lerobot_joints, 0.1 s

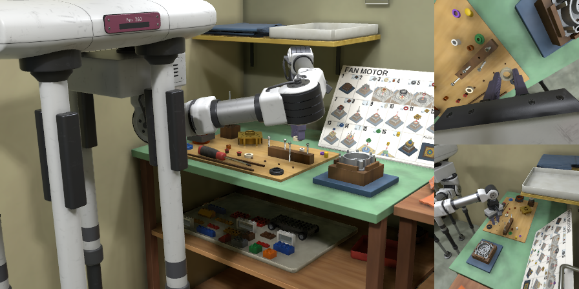R joints 75 99 -78 112 -77 98 -113, 661 -140 894, -1 0 -100, -48 -88 0, 26. Torso joints 521. Base. Camera -696 -983 1309, 73 62 -27, 64 -77 -2
{"j1.pos": 75.4, "j2.pos": 98.6, "j3.pos": -78.2, "j4.pos": 112.0, "j5.pos": -77.0, "j6.pos": 98.0, "j7.pos": -113.1, "grip.pos": 24, "t1.pos": 520.9, "forward.pos": 0.0, "left.pos": 0.0, "turn_left.pos": 0.0}

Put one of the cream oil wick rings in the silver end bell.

{"j1.pos": 79.5, "j2.pos": 98.1, "j3.pos": -78.0, "j4.pos": 107.4, "j5.pos": -78.4, "j6.pos": 99.4, "j7.pos": -121.8, "grip.pos": 21, "t1.pos": 520.9, "forward.pos": -0.1, "left.pos": -0.2, "turn_left.pos": 0.0}
